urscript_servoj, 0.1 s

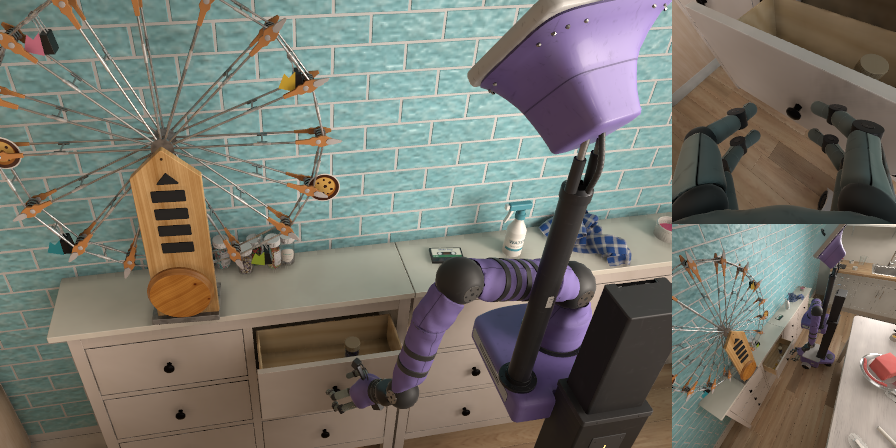R joints -104 61 0 106 80 -45 74, 101 542 117, 61 43 -67, 57 -82 -1, 59, tips 18 -37 147, 18 38 146, -18 37 147, -18 -38 146. Torso joints 546. Camera -872 765 1454, 77 -15 -61, -18 -98 2
servoj([-1.8188, 1.0723, 0.0030, 1.8579, 1.4014, -0.7846, 1.2964])
rq_move(135)
set_thumb([0.018, -0.037, 0.147])
set_index([0.018, 0.038, 0.146])
set_middle([-0.018, 0.037, 0.147])
set_ring([-0.018, -0.038, 0.146])
set_torso([0.546])

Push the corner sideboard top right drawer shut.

servoj([-1.8074, 1.0710, -0.0031, 1.8644, 1.3811, -0.7760, 1.3053])
rq_move(134)
set_thumb([0.018, -0.038, 0.147])
set_middle([-0.018, 0.038, 0.147])
